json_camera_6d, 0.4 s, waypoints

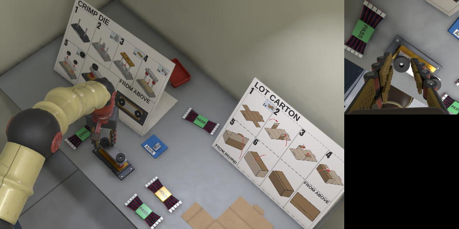R -215 82 1824, -6 51 86, 99 15 -2, 35. Base. Camera 2489, 6 -51 -86
{"arm": {"position": [-0.215, 0.082, 1.824], "rotation": [0.135, -0.845, 0.518, 0.989, 0.147, -0.019], "gripper": 0.035}, "base": [0.000, 0.000, 0.000]}

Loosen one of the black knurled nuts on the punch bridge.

{"arm": {"position": [-0.215, 0.082, 1.824], "rotation": [0.871, -0.391, 0.298, 0.488, 0.763, -0.424], "gripper": 0.035}, "base": [0.000, 0.000, 0.000]}
